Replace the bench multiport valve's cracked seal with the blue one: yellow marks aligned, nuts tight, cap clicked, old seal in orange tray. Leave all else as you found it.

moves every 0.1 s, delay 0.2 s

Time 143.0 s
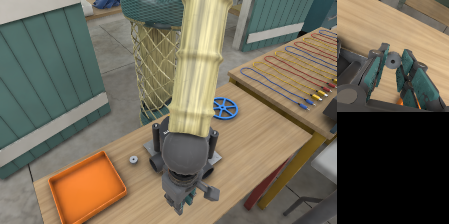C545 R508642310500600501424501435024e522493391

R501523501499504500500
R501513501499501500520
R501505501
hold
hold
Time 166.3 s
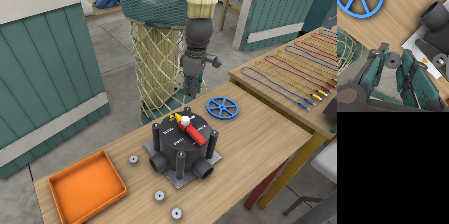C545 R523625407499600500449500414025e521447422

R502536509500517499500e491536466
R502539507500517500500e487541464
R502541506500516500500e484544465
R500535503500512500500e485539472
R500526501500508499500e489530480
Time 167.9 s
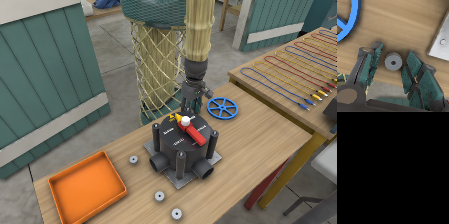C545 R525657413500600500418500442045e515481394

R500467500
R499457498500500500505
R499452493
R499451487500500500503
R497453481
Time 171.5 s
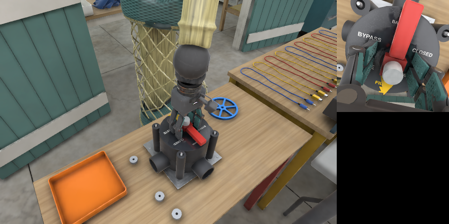C545 R514624362499600500419500442063e525457413

R500499500500500500500
hold
hold
hold
hold
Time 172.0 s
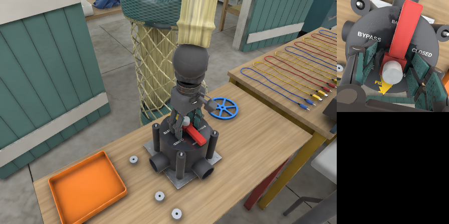C545 R514624362500600500419500442063e524457413

hold
hold
hold
R500492501
R500483501e506489512
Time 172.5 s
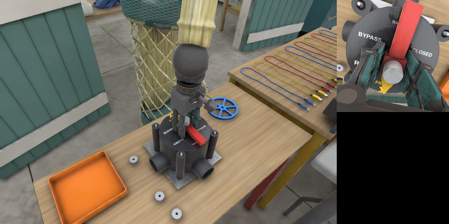C545 R514624362500600500419500442039e524457413

R501474501
R501468501
R500464501
R500466501
R501468501
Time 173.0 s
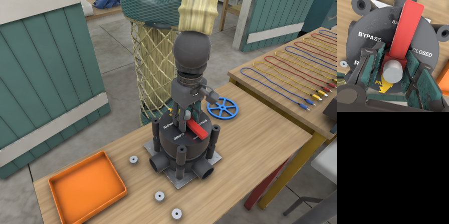C545 R514615362500600500419500442039e526451419

R505469501
R517470502
R529474504
R542482505e532497522
R551490506e537503520
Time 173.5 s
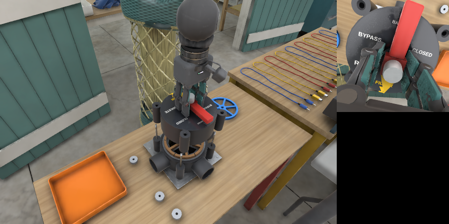C545 R517599362500600500419500442039e529442430

R554498506e536508516
R554505506e533512512
R552511505e531515507
R551517505e530518504
R549523505e529522500
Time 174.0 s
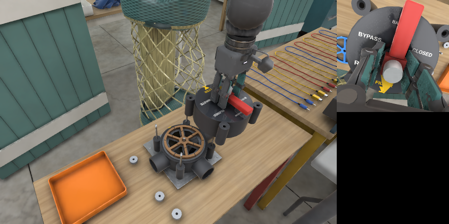C545 R543596365499600500419500442039e548444440

R546528505e527525497
R540533505e525528494
R535537504e523531490
R528543503e519533485
R522546502e516535482
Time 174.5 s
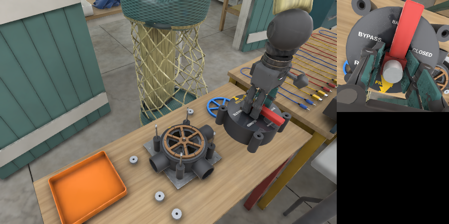C545 R568610368499600500419499442039e565457441

R514544502e511533481
R508538501e507529482
R503527501e503521486
R500517500e500514489
R499510500e499509492
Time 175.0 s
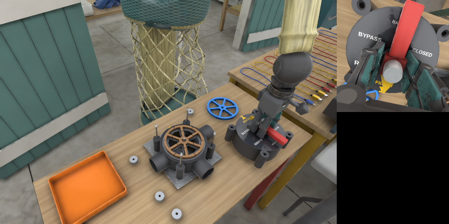C545 R579635369499600500419500442039e573474432

R499509501500500500523e500507495
R499505501e500504498
Re500502499
hold
hold
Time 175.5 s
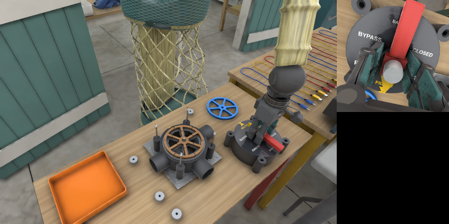C545 R579641369500600500419500442043e573480429

hold
hold
hold
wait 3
R500490501500500499500
R499479501
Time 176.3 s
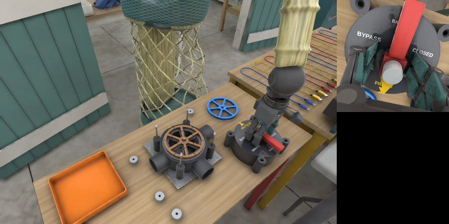C545 R579642369500600500419500442062e573480429

R498466500
R495458500500500500496e496472519
R483460499
R469468498500500500496
R456479495
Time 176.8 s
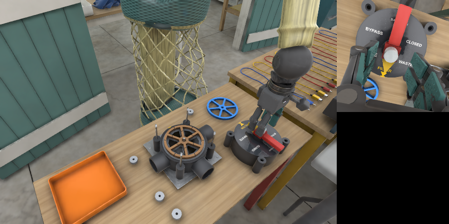C545 R577627369501600500419500442058e571470434

R450487494500500500497
R448494495
R448498496e470492483
R448503496e470496481
R448506495e467498479
